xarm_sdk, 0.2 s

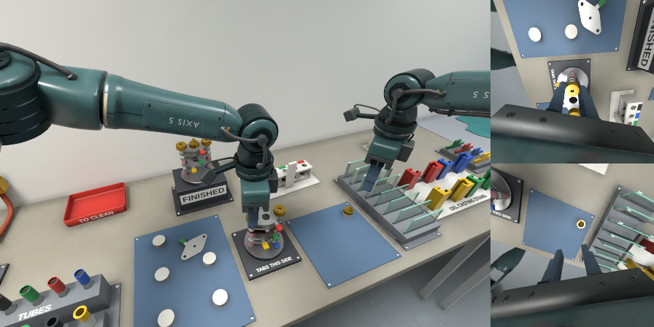R 511 -286 158, -1 1 -100, 82 -58 -1, 35. L 440 -16 123, 0 0 -100, 100 6 0, 25. Base. Head 0 37. Camera 116 0 505, 80 0 -60, -1 -100 0
right.set_servo_cartesian([511.4, -286.3, 158.0, -179.5, -0.1, 54.6])
right.set_gripper_position(269)
left.set_servo_cartesian([440.5, -15.9, 122.6, 179.8, -0.1, 93.4])
left.set_gripper_position(193)
base.move(0.0, 0.0, 0.0)
head.move(-0.3, 37.0)

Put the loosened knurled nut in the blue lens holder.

right.set_servo_cartesian([511.6, -286.4, 157.5, -179.5, -0.1, 54.6])
left.set_servo_cartesian([440.5, -16.8, 122.6, 180.0, 0.4, 122.9])
left.set_gripper_position(162)
base.move(0.0, -0.2, 0.0)
